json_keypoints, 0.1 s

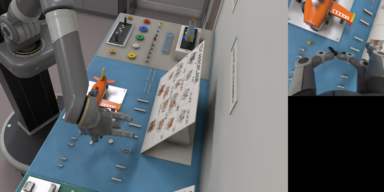R 573 -32 69, -14 39 -91, 69 70 19, 6, tips 0 -17 159, 30 97 175, 0 12 160, -30 99 175. Base. Camera 1006 -386 887, -40 53 -75, 75 66 7
{"arm": {"points": [590.2, -78.9, 178.2, 564.0, -41.4, 66.6, 581.8, -23.4, 71.4], "thumb": [0.0, -17.0, 158.7], "index": [30.3, 97.4, 175.1], "middle": [0.0, 12.1, 160.3], "ring": [-30.3, 99.2, 174.7]}, "base": [0.0, 0.0, 0.000]}

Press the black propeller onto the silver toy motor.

{"arm": {"points": [595.7, -107.8, 161.5, 553.4, -44.0, 68.6, 568.9, -31.8, 72.1], "thumb": [0.0, -4.1, 150.6], "index": [30.3, 94.1, 175.8], "middle": [0.0, -6.9, 148.3], "ring": [-30.3, 97.6, 175.6]}, "base": [-0.1, 0.1, 0.000]}
